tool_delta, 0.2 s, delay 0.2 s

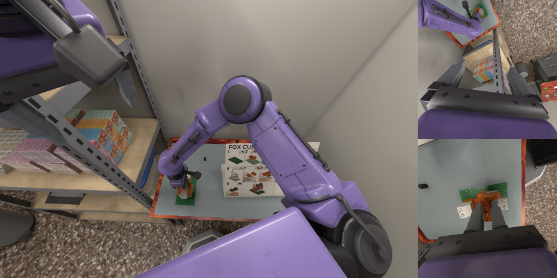R -109 644 246, 14 99 0, -5 0 -100, 21. L -168 136 159, -22 96 20, -69 -1 -73, 94. Base. Camera 756, 0 78 63, 100 0 0

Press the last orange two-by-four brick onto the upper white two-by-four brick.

R489501499500484500491 L500499500500500500500 B500500500
